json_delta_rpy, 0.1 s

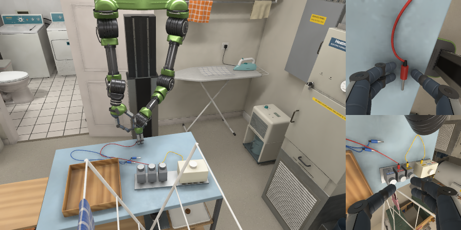R 557 -160 1142, 32 46 -83, -4 88 48, 27, tips 0 -22 145, 12 21 147, -12 21 146. L 367 -99 877, 0 0 -100, -99 -14 0, 26, tips 0 22 146, 12 -21 146, -12 -21 147. Base. Camera 1575 -203 1889, -80 23 -55, 25 97 4

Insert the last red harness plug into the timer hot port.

{}
